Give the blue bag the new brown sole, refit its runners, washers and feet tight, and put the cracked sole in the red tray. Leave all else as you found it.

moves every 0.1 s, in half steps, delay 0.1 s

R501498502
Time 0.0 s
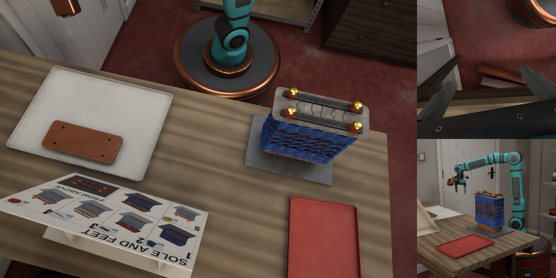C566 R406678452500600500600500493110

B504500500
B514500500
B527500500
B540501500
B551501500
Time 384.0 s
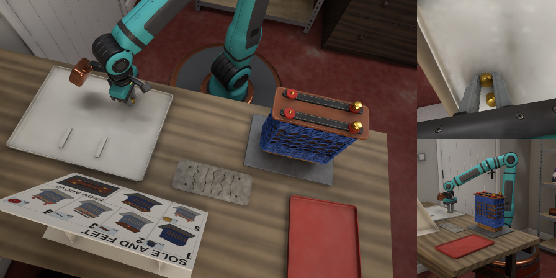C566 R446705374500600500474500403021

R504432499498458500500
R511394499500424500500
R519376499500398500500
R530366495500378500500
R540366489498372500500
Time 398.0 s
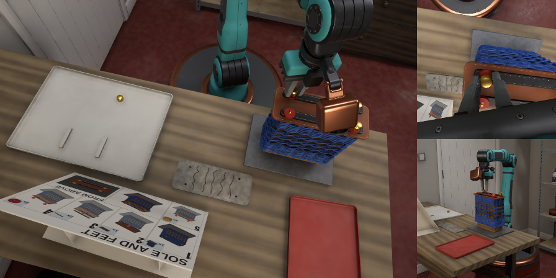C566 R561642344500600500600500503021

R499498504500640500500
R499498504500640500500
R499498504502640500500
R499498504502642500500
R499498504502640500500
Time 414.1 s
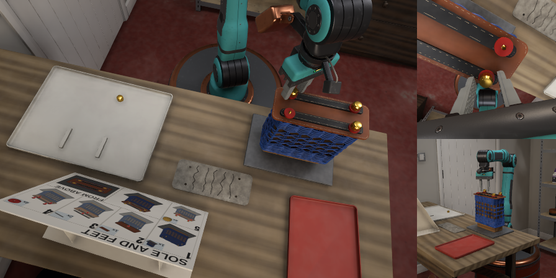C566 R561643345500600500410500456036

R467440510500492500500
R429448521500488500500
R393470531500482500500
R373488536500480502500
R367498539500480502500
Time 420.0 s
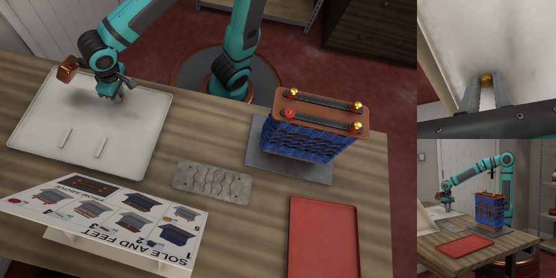C566 R437705377500600500475500403021

R502466500500484500500
R504434499500462500500
R511396499500432502500
R517378496500406500500
R529368491500390500500
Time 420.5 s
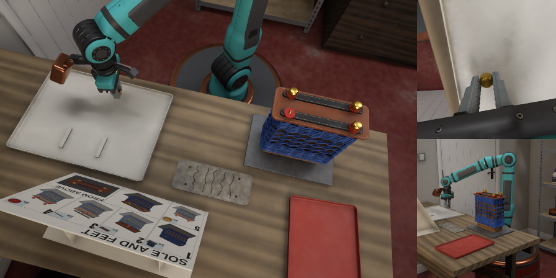C566 R437694376500600500501500400021

R541368486498382500500
R556374481498380500500
R570380476498380500500
R582390471500380498500
R591400467500380498500
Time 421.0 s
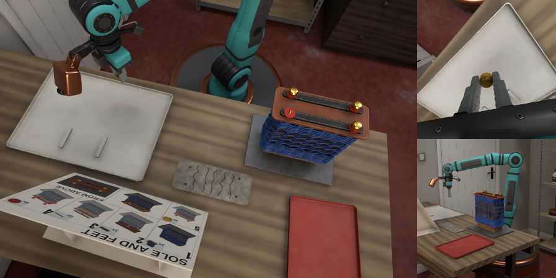C566 R448667372499600500578501437021

R600410463500380498500
R607418461499380498500
R614428459499380498500
R618438456499380498500
R621446454500382498500
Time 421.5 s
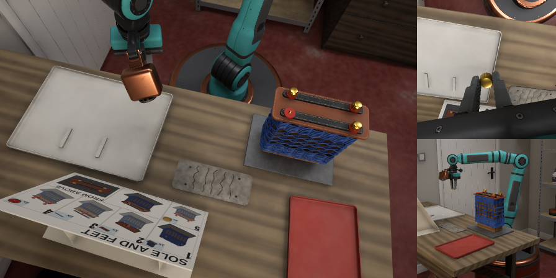C566 R470649364499600500598501522021

R623454453500382498500
R626460451501380496500
R628466452501380496500
R630472452501380496500
R630476452500380498500
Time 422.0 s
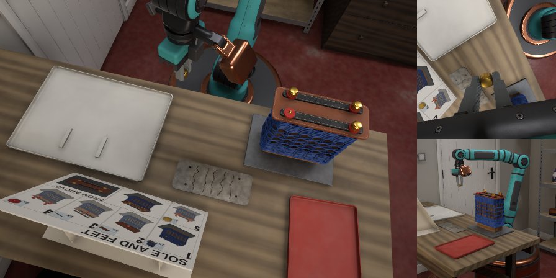C566 R496640354499600500544500590021

R630480450499380498500
R630484450499380498500
R630488450501380496500
R632490451500380498500
R633492449500380498500
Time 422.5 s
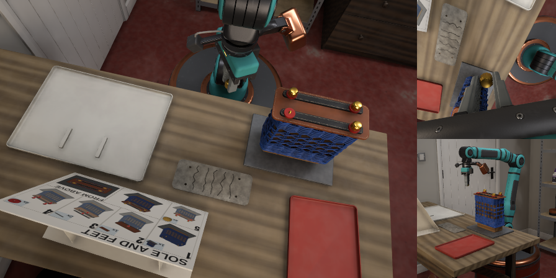C566 R524636344499600500458500591021

R632494451500380498500
R630496452500382498500
R621502454500390498500
R600506463500410498500
R573512473500432498500
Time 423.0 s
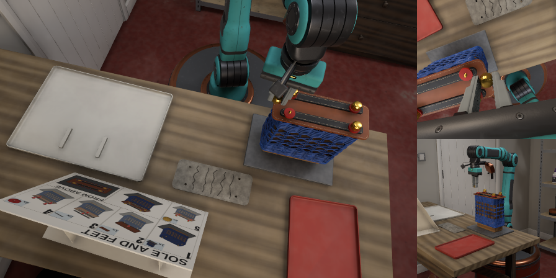C566 R550635334499600500404499527021

R543512484500460498500
hold
hold
hold
hold
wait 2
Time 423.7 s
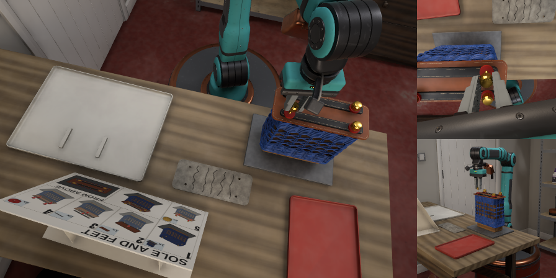C566 R558637331500600500400500503021

hold
R499498504
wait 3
R500500502
R500504502
R500508502
R500512502
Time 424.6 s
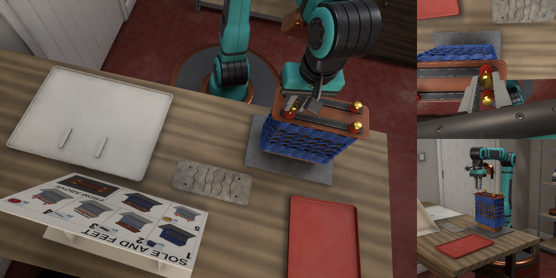C566 R558638331500600500400500503021

R500512502
R500512502
R500512502
R500512502
hold
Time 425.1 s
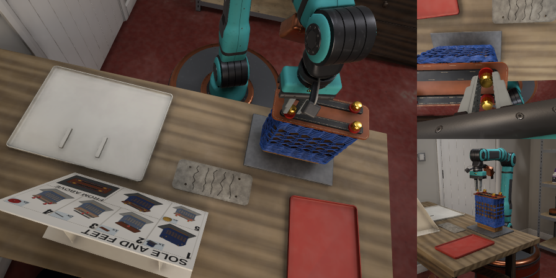C566 R558641331500600500400500503021

hold
R500498502
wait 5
R499498504500546500500
R499498504500592500500
R499498504500628500500
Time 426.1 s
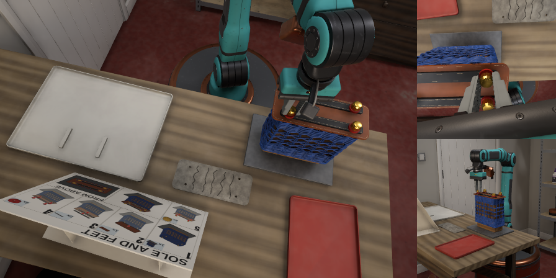C566 R558642331500600500400500509021

R499498504500638500500
R499498504500640500500
R499498504500640500500
R499498504500640500500
R499498504500642500500
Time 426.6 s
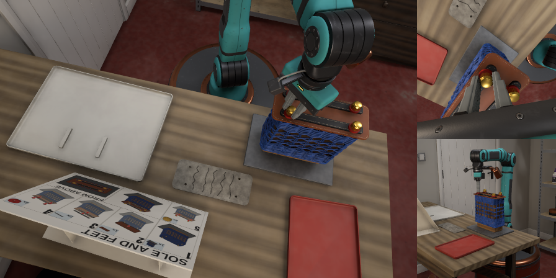C566 R558642331500600500453500588021

R499498504500642500500
R499498504500642500500
R499498504500640500500
R499498504500640500500
R500498502500640500500
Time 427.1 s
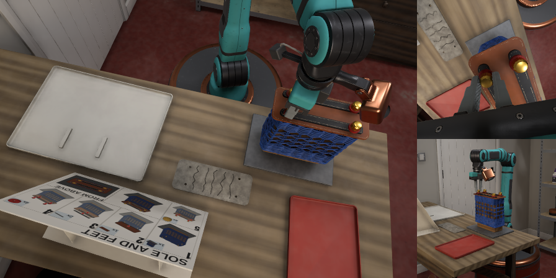C566 R558642331500600500544500590021

R500498502500640500500
R500498502500640500500
R500498502500640500500
R500498502500640500500
R500498502500640500500
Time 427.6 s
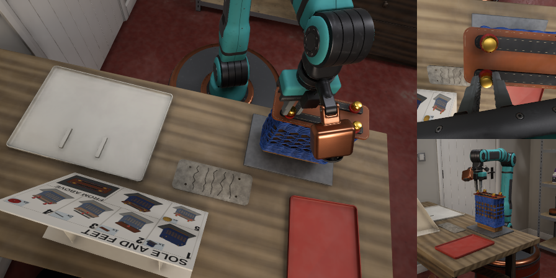C566 R558642331500600500600500497021

R500498502500638500500
R499498504500638500500
R499498504500640500500
R499498504500640500500
R499498504500640500500
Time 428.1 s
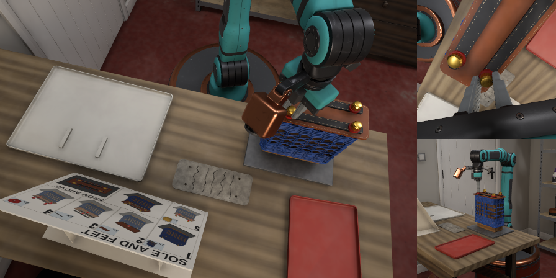C566 R558642331500600500548500412021

R499500504500640500500
R499500504502640500500
R499500504502640500500
R499500504502640500500
R499500504500632500500
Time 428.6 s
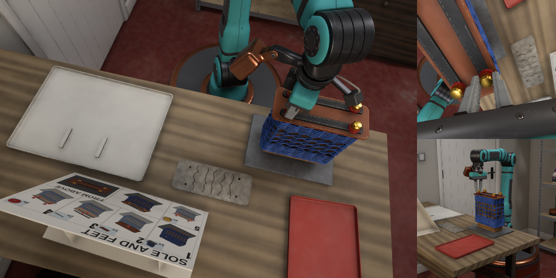C566 R558642331500600499448499415021

R499500504500594500500
hold
hold
hold
hold
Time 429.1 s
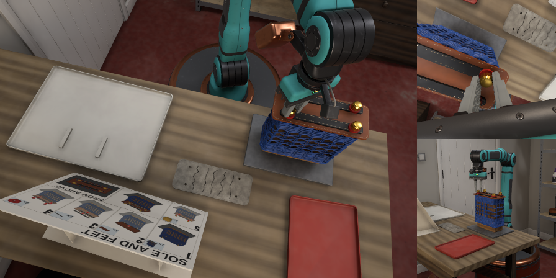C566 R558642331500600499408499461021

hold
R500498502
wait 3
R499498504500454500510
R499500504502408500500
R499500504502374500500
R500498502500364500500
